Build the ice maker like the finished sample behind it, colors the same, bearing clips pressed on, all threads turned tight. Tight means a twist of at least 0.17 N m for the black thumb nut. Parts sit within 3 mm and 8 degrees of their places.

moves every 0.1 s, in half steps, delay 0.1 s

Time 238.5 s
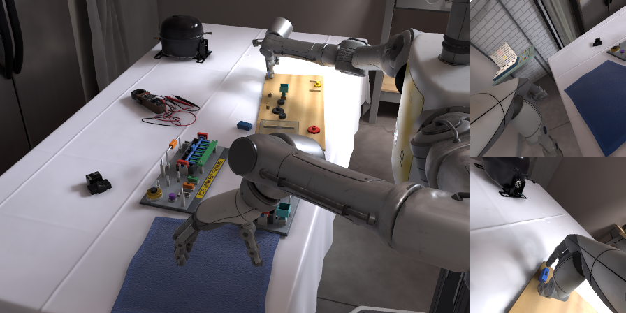C534 R536717727500600500494500600022t514524634i516578635m507547580r489544571e595664632 L495660413500600500599500484104t509510633i525388635m506387635r489387631e571593339

hold
Rt501503500i500498500
Rt501505500i500496500
hold
Rt501504500i500496500
Rt501503500i500497500
Rt501503500i500496500
Rt501504500
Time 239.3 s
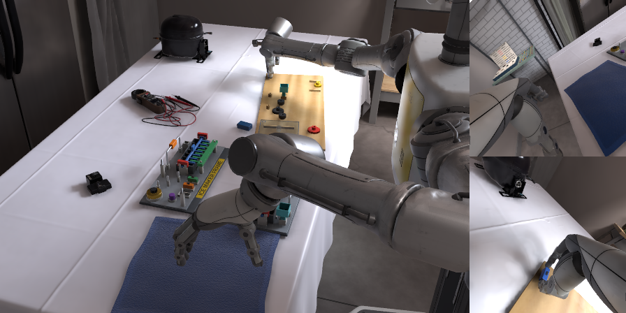C534 R536717727500600500494500600014t515530634i517573635m507547580r489544571e595664632 L495660413500600500599500484104t509510633i525388635m506387635r489387631e571593339

Rt500499500i499500500
Rt501510497i501491497m500500499r500500498
Rt502520494i503480494m500500496r500500497
Rt502527490i504474490r500500497
Rt502526491m500500497r500500497
Rt502527491i504475491m500500497r500500497
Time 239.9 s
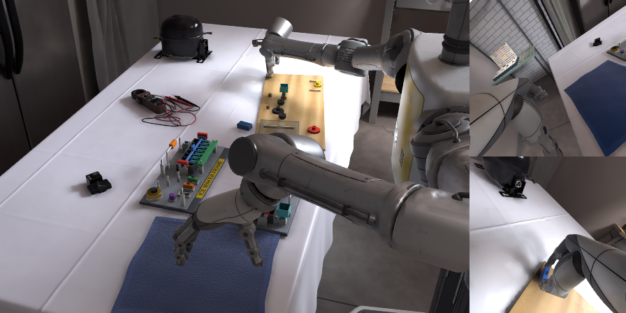C534 R536717727500600500494500600011t516532634i517570635m507547577r489544569e595664632 L495660413500600500599500484104t509510633i525388635m506387635r489387631e571593339

Rt502526491m500500497r500500497
Rt502527491m500500497r500500497
Rt502526490m500500497r500501497
Rt502526490i503474490m500500497r500501497
R502488498t502526490m500500497r500501497
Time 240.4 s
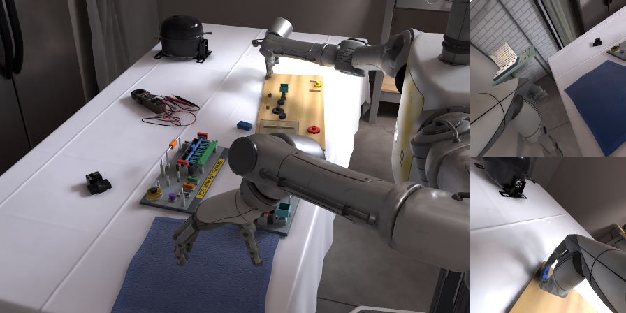C534 R536717727500600500494500600010t516533634i518570635m507547573r489544564e595664632 L495660413500600500599500484104t509510633i525388635m506387635r489387631e571593339

R502474496t502526490m500500497
R501454494500498500500t502526490m500501497r500501498e515480512
R499434490500496498500t502526490
R491428469500492498500t502526490r500502499
R479436433498486498500t502526491
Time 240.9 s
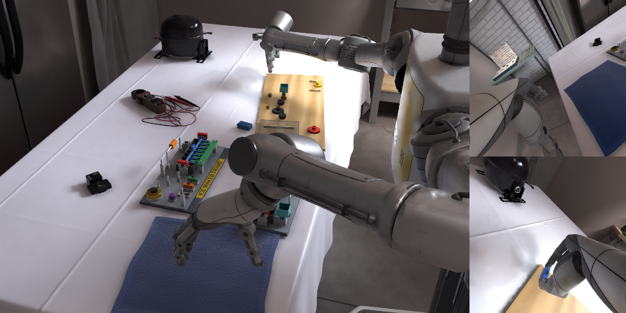C534 R536709726501600501493499600010t516533634i516570635m507548568r489546561e598661634 L495660413500600500599500484104t509510633i525388635m506387635r489387631e571593339

R467456400498480496500t502526491
R459474381498478496500t502526490
R456490372496478496500t502526490
R454496370496478496500t502526490e517518494
R454500370496478496500t502526490
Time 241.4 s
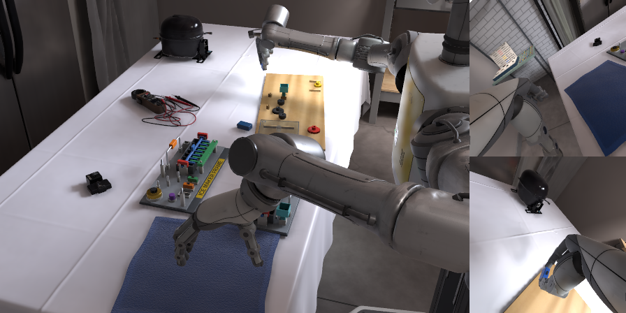C534 R528699702504600501477499597011t516533634i516570635m507548568r489547560e609663634 L495660413500600500599500484104t509510633i525388635m506387635r489387631e571593339

R454500370496478496500t502526490
R454500368496476496500t501526490
R454500368496476496500t501526491
R454500368499478494500t501526491e469518488
R452500370499478494500t501526491e461516490
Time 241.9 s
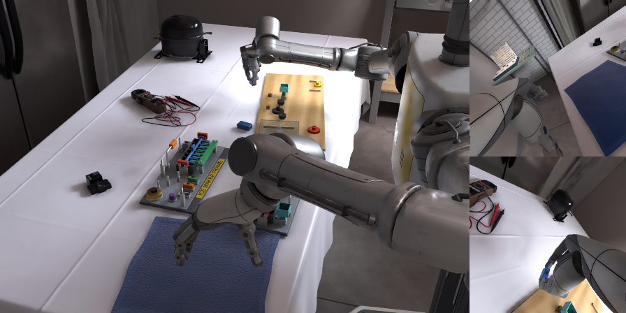C534 R516699668507600502458501591011t516533634i516570635m507548568r489547560e609669631 L495660412500600500599500484104t509510633i525388635m506387635r489387631e571593339

R452500370498478496500t501526490
R454500370498476496500t501526490
R454500368498476496500t501526490
R454500368498478496500t501526490
R452500368498478496500t501526491e427520470
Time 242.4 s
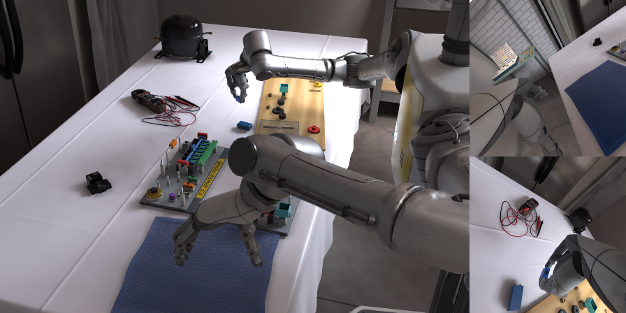C534 R504699635511599505441503581011t516533634i516570635m507548568r489547560e598674627 L495660412500600500599500484104t509510633i525388635m506387635r489387631e571593339

R452498370500478496500t501526491e421516467
R454500370500478496500t501526491e418518461
R456500370500478496500t501526490e417520454
R456498370500476496500t501526490e415516448
R456498370500476496500t501526490e416512444
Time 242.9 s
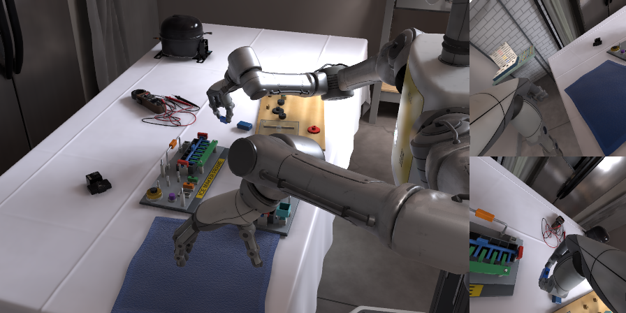C534 R492700602514599509427504568011t516532634i516570635m507548568r489547560e578680618 L495660412500600500599500484104t509510633i525388635m506387635r489387631e571593339

R456500372500478496500t500526490e414510438
R456500372500478496500t500526491e417506434
R456500372500478496500t500526491e419504429
R456498372500478496500t500526491e422500425
R458500374500478498500t500526490e426496423
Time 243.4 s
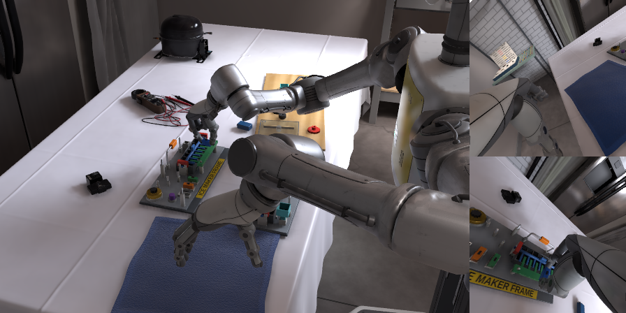C534 R480700569516598513415506552011t516532634i516570635m507548568r489547560e557682602 L495660412500600500599500484104t509510633i525388635m506387635r489387631e572593339

R460500377502478498500t500526490e432492422
R462506387502480498500t500526490e442492427
R467514400500482498500t500526491e453492434
R476530427500486500500t500526491
R488546460500490500500t500526491
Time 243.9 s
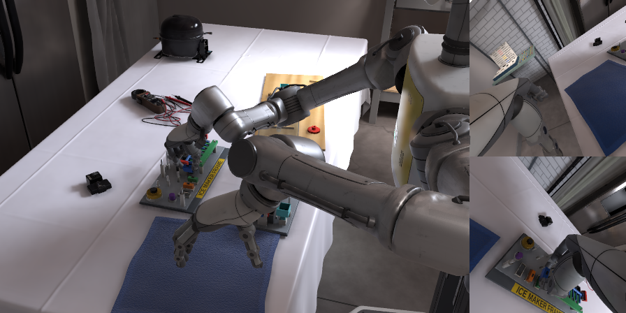C534 R469702538516597519407508536011t516533634i516570635m507548568r489547560e540680583 L495660412500600500599500484104t509510633i525388635m506387635r489387631e572593339

R497552488t500526491
R502544500t500526490
R502526502498498502500t500526490
Rt500526490
Rt499526491
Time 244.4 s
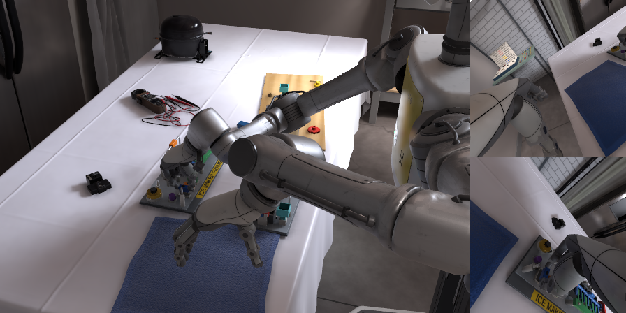C534 R467712532515597520405509531011t516532634i516570635m507548568r489547560e541683579 L495660412500600500599500484104t509510633i525388635m506387635r489387631e572593339

Rt499526491
Rt499525491
Rt499526491
Rt499526490
Rt499526490
Rt499526490
Rt499526491
R502500502t499526491
Rt499525491
Rt499526491
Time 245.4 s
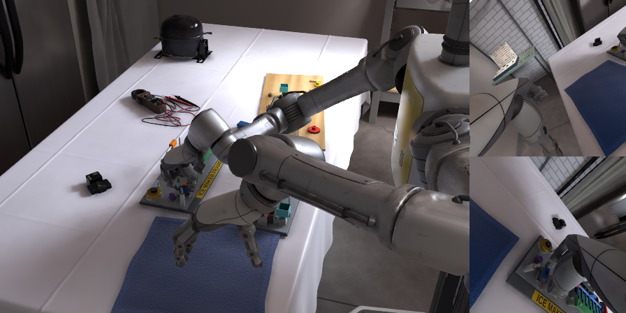C534 R467713532515597519405508531011t516532634i516570635m507548568r489547560e541683579 L495660412500600500599500484104t509510633i525388635m506387635r489387631e572593339

Rt499526490
Rt499526490
Rt498526491
Rt498526491
R502502504500498500500t498526491i505473490
R501506506498498500500t498526491
R504510504t498526490
R502506502t498526490i503475490
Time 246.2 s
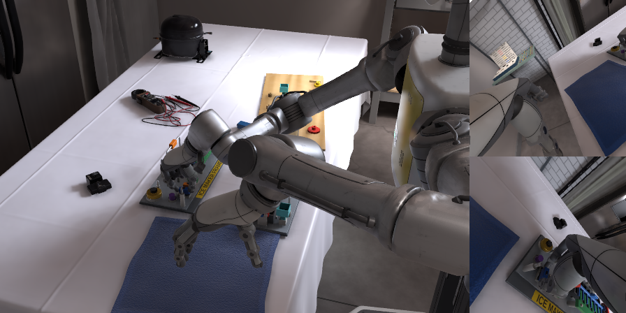C534 R467714533515597519405509530011t516532634i519570635m507548568r489547560e542684580 L495660412500600500599500484104t509510633i525388635m506387635r489387631e572593339

R496502498t498527490
R492500495t498526490
R494500497496500504500t499526490
R500502502487498511500t499527490
R503502506480498518500t499528490
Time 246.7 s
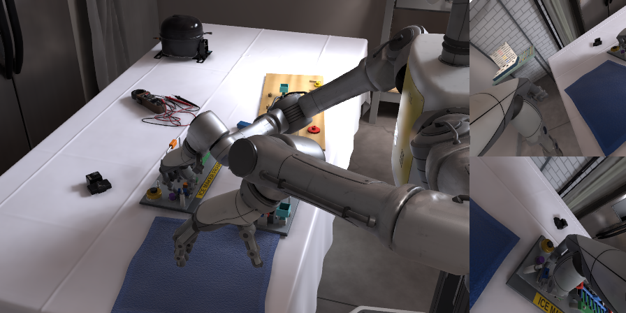C534 R466715533514598517405508530011t515531634i519569635m507548568r489547560e542684580 L495660412500600500599500484104t509510633i525388635m506387635r489387631e572593339

R507504509475500521500t499527490
R507506509478500518500t500528490i502477491
R507506507485500512500t500528490
R506504503t500528490
Rt500528490
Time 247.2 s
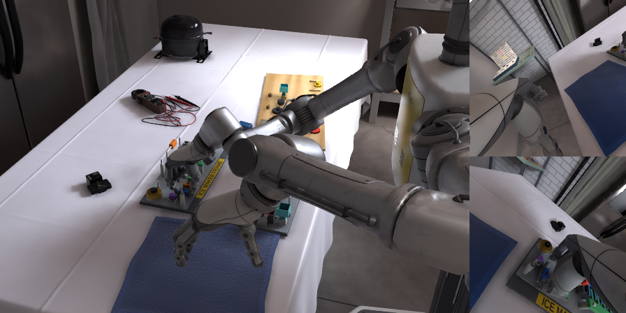C534 R467716534500600501404500529011t515531634i519569635m507548568r489547560e551690586 L495660412500600500599500484104t509510633i525388635m506387635r489387631e572593339

Rt500528490
Rt500528490
R502500500t500528490
Rt500514496i501488496
Rt500499500i500499500
Ri500501500
Rt500499500
Ri500501500
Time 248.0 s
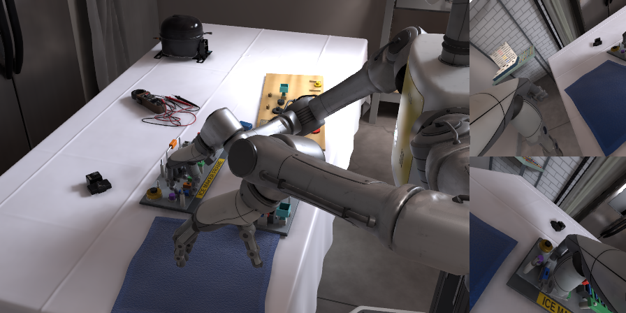C534 R467716534500600501404500529014t515529634i518571635m507548568r489547560e552690587 L495660412500600500599500484104t509510633i525388635m506387635r489387631e572593339

Rt500499500
Rt500499500i501501500
Rt500498500
R502490502t500499500
R502476502i500501500e491488507
R504456504t500499500i499501500m500499502r500499502e487482509
R509438513498502500500i498501500m500499506r500498505e485478510
